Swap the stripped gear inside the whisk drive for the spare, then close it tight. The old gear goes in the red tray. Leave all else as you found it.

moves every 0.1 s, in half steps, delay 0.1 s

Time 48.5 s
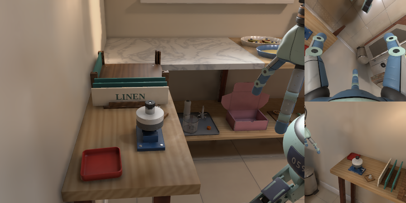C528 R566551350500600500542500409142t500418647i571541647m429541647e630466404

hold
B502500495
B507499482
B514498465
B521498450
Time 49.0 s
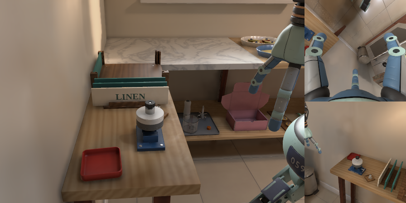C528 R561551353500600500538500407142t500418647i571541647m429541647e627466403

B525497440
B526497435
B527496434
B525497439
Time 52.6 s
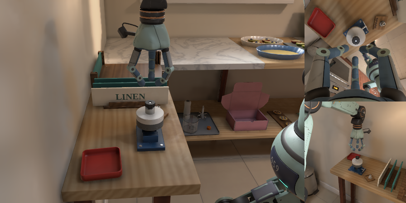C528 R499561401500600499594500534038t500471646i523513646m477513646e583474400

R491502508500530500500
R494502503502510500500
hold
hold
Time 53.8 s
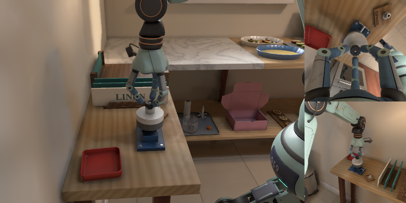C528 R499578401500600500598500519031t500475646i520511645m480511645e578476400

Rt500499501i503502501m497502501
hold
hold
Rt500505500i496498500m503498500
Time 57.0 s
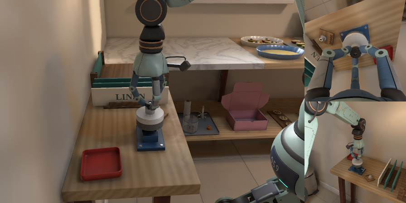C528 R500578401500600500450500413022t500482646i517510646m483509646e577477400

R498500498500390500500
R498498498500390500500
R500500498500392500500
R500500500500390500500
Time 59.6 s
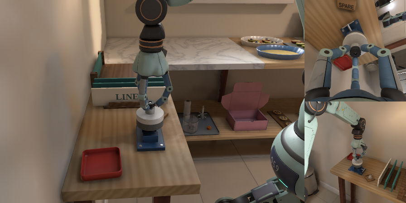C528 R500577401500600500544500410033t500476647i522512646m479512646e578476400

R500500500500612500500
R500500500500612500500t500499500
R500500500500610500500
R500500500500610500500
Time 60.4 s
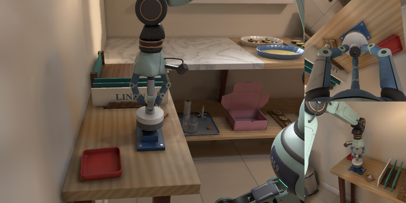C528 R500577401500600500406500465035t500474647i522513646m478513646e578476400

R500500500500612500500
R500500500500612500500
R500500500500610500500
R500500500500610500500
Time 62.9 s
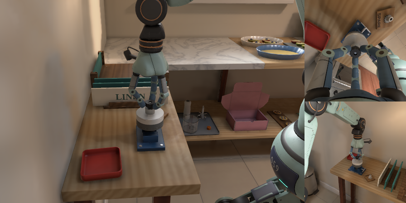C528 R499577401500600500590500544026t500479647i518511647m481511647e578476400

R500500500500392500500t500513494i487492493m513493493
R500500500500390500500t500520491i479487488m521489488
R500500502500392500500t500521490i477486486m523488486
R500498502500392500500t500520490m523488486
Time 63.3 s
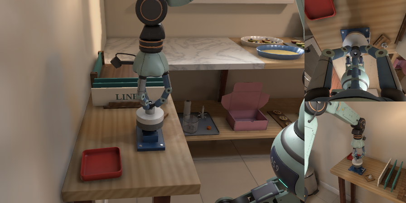C528 R499577401499600500521500598022t500481646i516510646m482509646e578476400

R502498502502392500500i479487487
R500500502502392500500
R500498502500392498500
R500498502500392498500
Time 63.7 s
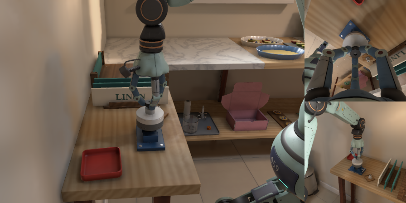C528 R500577401500600500452500588022t500481646i516509646m483509646e578476400

R500500502500390500500
R500500502500390500500
R498498502500392500500
R498500502500390500500
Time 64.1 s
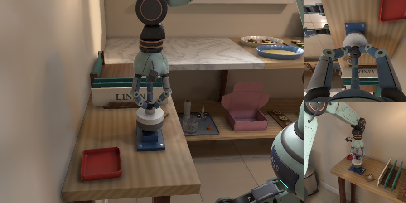C528 R500577401500600500403500525022t500481646i516509646m483510646e578476400

R498500502500392500500
R498500500500394500500
R498500500500392502500
R498500500500392502500i478489487
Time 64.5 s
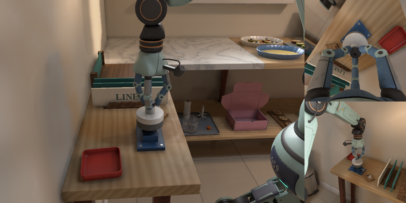C528 R500577401500600500415500448022t500481646i516509646m483510646e578476400

R498500500502390500500
R498500500502392500500
R498500498500390500500
R498500498500392500500
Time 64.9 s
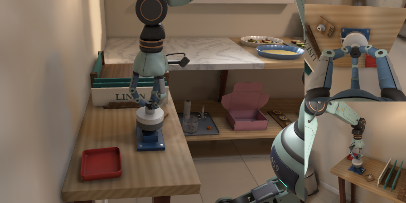C528 R500577401500600500481500402022t500481646i516510646m482509646e578476400

R498500498500392500500
R498500498500390500500
R500500498500390500500
R500500498500392500500
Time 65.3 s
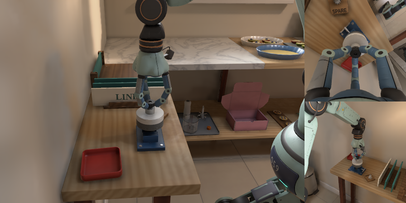C528 R500577401500600500558500418022t500481646i516510646m482509646e578476400

R500500498500396500500
R500496498500420500500
R502494498500450500500
R502494498500476500500
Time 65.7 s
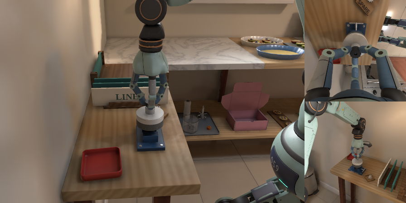C528 R499577401500600500596500471022t500481646i516510646m482509646e578476400

hold
hold
R502500500500500500500
hold
hold
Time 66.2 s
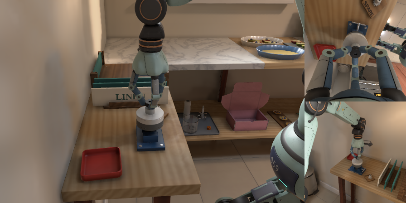C528 R499577401500600500598500478022t500481646i516510646m482509646e578476400

hold
R500500500500500500500m524489486
hold
hold
hold
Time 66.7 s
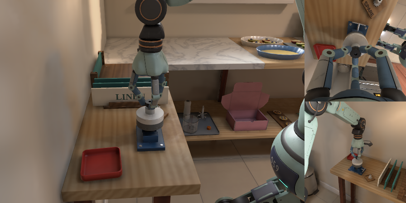C528 R499577401500600500598500478022t500482646i516510646m483510646e578477400

Rt500518491i480488488m523489487
R502496500500502500500t500509496i490494495m512494495
R502494498500506500500t500499500i500501500m500500501
R502498498500506500500t500498500i502502500m498501500
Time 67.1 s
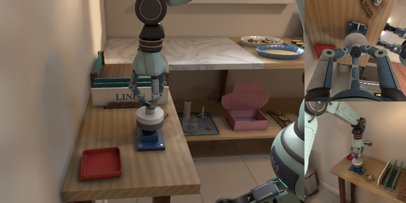C528 R499577401500600500597500476024t500480647i517510646m482510646e578476400

R502500500500512500500t500496500i503503500m496502500
R500502500500548500500m496502499
R500502500500588500500m498501500
R500500500500608500500t500498500i502501500
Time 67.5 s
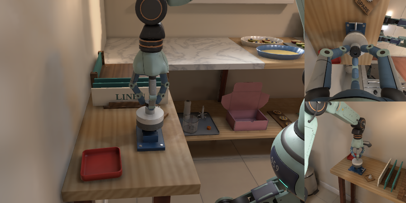C528 R500577401500600500583500444032t500477647i520512646m479512646e578476400

R500500500500612500500t500498500m499500500
R500500500500612500500t500498500
R500500500500612502500i501500500m499501500
R500500500500612502500
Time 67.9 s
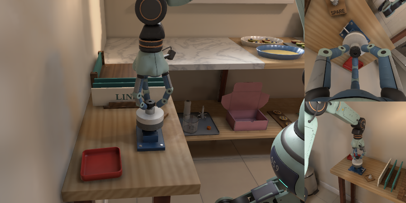C528 R500577401500600500515500401035t500474647i522513646m478512646e578476399

R500500500498612500500
R500500500498610500500
R500500500500612500500
R500500500500610500500
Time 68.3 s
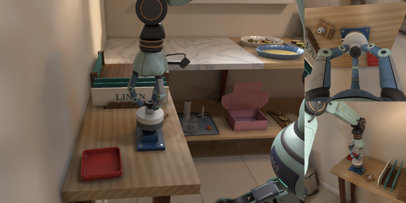C528 R500577401500600500436500423035t500474647i522513646m478513646e578476400

R500500500500612500500
R500500500500612500500
R500500500498612500500
R500500500498610500500
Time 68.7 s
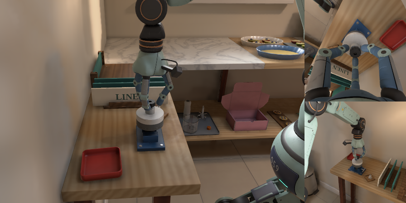C528 R500577401500600500400500496035t500474647i522513646m478513646e578476400

R500500500500610500500
R500500500500610500500
R500500500500610500500
R500500500500610500500
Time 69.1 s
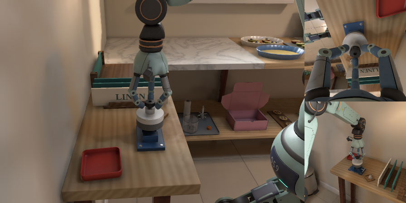C528 R500577401500600500429500571035t500474647i522513646m478513646e578476400

R500500500500610500500
R500500500500612502500
R500500500500612502500
R500500500500612500500
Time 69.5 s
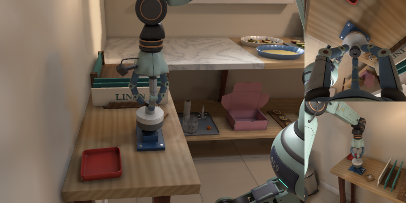C528 R500577401500600500506500600035t500474647i522513646m478513646e578476400

R500500500500610500500
R500500500500610500500
R500500500500608500500
R500500500500610500500
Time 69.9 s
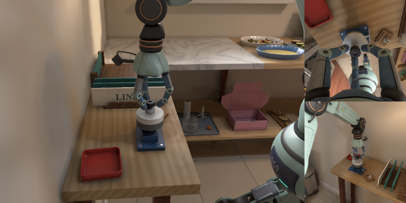C528 R500577401500600500577500564035t500474647i522513646m478513646e578476400

R500500500500604500500
R500500500500566500500
hold
hold
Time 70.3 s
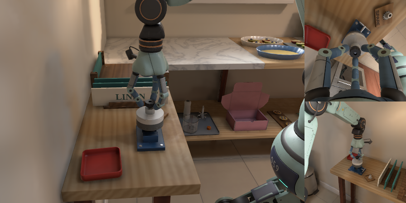C528 R500577401500600500598500519035t500474647i522513646m478513646e578477400

hold
Rt500505500i496498500m503498500
R500500500500498500500
R500500500500496500500t500505500m503498500
R500500500500486500500t500505500i496498500m503498500
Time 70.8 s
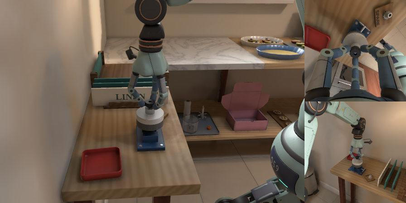C528 R500577401500600500598500521028t500479647i519511646m480511646e578477400

R500500500500450500500t500505500i496498500m503498500
R500500500500414500500t500500499i501500500m504498500
R500500500500394500500t500505498i495496498m505498498
R502500500500392500500t500513494i486490492m514493493
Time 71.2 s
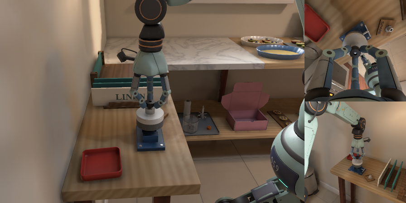C528 R500577401500600500573500568026t500480647i518512647m481510647e578476400

R500500500500390500500t500520490i478485486m522488487
R500500500500392500500t500520489i477485485m523488486
R500498500500390500500t500520490i478485486
R500498500500392500500i479485486m521487487
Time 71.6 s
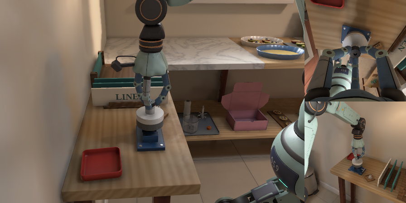C528 R500577401500600500500500600022t500482646i516511646m483510646e578476400

R500498500500392500500t500519490
R500498500500394500500
R500498500500392500500
R500498500500392500500
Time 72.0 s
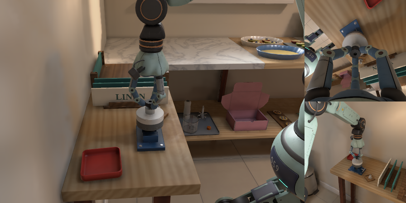C528 R500577401500600500427500569022t500481646i516511646m483510646e578476400

R500498502500392500500
R500498502502394500500
R500500500502390500500i480484486
R500500500500392500500
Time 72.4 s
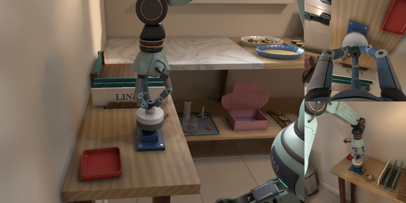C528 R500577401500600500400500495022t500481646i516511646m483510646e578476399

R498498500500392500500
R498498500500390500500
R500500500500390500500
R500500500502392500500
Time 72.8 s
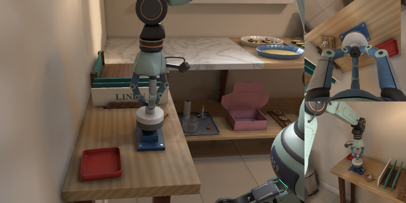C528 R500577401500600500443499418022t500481646i516511646m483510646e578476400

R500500500502394500500
R500500500500392500500
R498500500500390500500
R498500500500390500500
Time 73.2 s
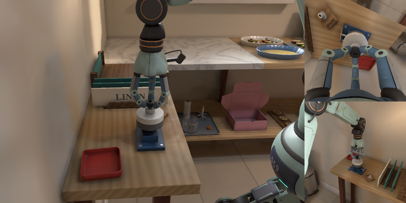C528 R500577401500600500510500400022t500481646i516511646m484510646e578476400

R500500500500390500500
R500500500500390500500
R500500500502392500500
R500500500502396500500i480483486m520486487
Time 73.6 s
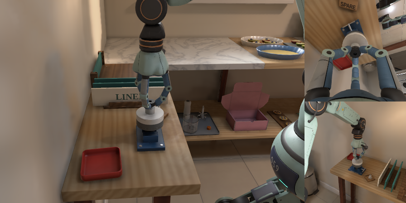C528 R500577401500600500580500440022t500481646i516511646m483510646e578476400

R500496500500422500500
R500494500500450500500
R500494500500476500500
hold
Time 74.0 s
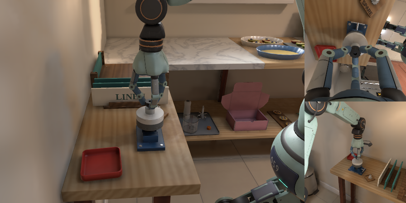C528 R500577401500600500597500477022t500481646i516510646m483510646e578476400

hold
R500500500500500500500
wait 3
R500496500500502500500t500517492i482486489m517488489
R500494500500504500500t500507497i493494496m508495496
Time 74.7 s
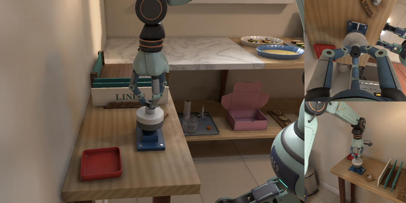C528 R500577401500600500597500477022t500481646i516510646m483510646e578476400

R500496500500506500500t500499500i501500500m499500500
R500500500500512500500t500497500i502501500m498501500
R500500500500544500500t500496500i503502500m496502500
R500500500500582500500
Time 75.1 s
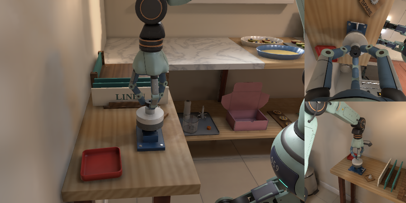C528 R500577401500600500592500462028t500478647i519511646m481512646e578476400

R500500500500600500500
R500502500500602500500t500498500i502501500
R500502500500600500500m499500500
R500500500500600500500
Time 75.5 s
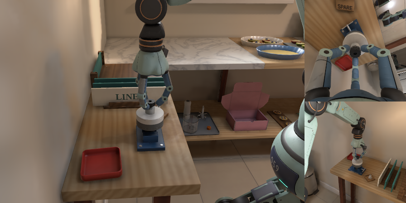C528 R500577401500600500541500409033t500475647i521513646m479513646e578476400

R500500500500602500500t500499500i501500500
R500500500500600500500
R500500500500602500500m499501501
R500500500500602500500
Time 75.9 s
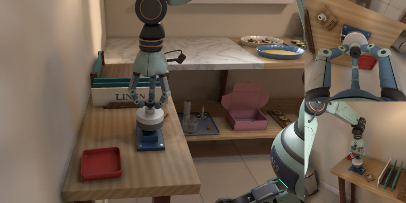C528 R500577401500600500467500406035t500474647i522513646m478513646e578476400

R500500500500600502500
R500500500500602502500
R500500500498600500500
R500500500498602500500
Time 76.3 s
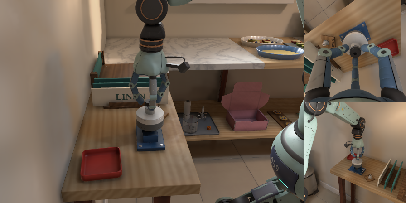C528 R500577401500600500411500455036t500474647i522513646m477513647e578476400

R500500500500600500500
R500500500500602500500
R500500500500602500500
R500500500500594500500
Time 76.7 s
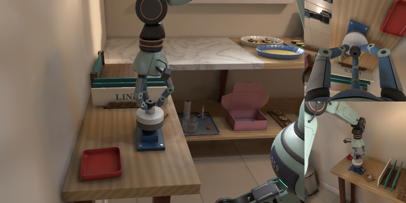C528 R500577401500600500404500529036t500474647i522513646m477513647e578476400

R500500500500558500500
R500500500500520500500
hold
hold
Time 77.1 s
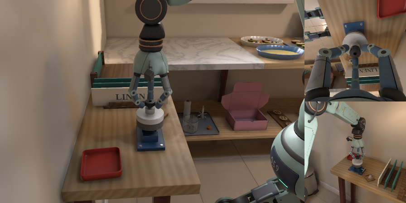C528 R500577401500600500415500553036t500474647i522513646m477513647e578476399

Rt500505500i496498501m505497500
R500500500500496500500
R500500500500494500500t500505500i496498500m505497500
R500500500500488500500t500505500i494497500m505497500
R500500500500452500500t500500499i495497499m501499499
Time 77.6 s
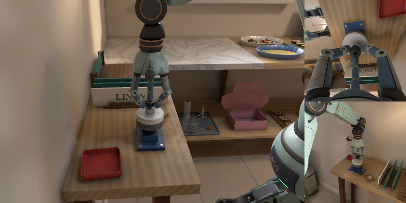C528 R500577401500600500413500550027t500479647i518511647m481511647e578476399

R500500500500412500500t500502499i498498499m503498499
R500500500500392500500t500509496i490493494m513494494
R500500500500388500500t500517493i482488489m522489489
R500500500500390500500t500520490i476485484m527487483
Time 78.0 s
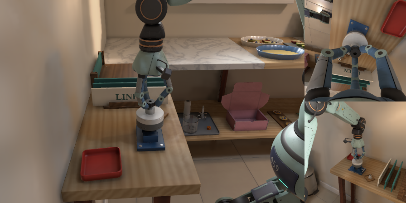C528 R500577401500600500401500488024t500480646i516511647m482509647e578476400

R500498500500390500500m526487484
R500498498500388500500i477484484m525488484
R500498498502390500500
R500498498502390500500
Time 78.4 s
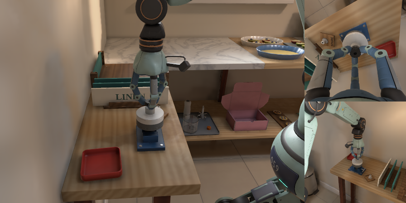C528 R499577401500600500441500419022t500481646i516510646m483508647e578476400

R502498500500390500500
R502500500500390498500m525489486
R500500500502390500500
R500500500500392500500
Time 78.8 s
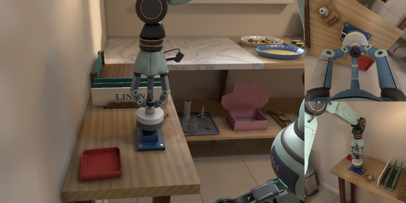C528 R499577401500600500521500402022t500481646i517510646m484509646e578476400

R502500500500392500500
R502500500500392500500
R500500500500394500500
R500498502502422500500
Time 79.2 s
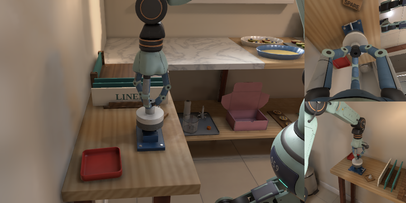C528 R500577401500600500585500448022t500481646i517509647m484509646e578476400

R500496502502452500500
R500496502500476500500
Rt500516492i478487487m521491488
Rt500514494i481489489m518492490
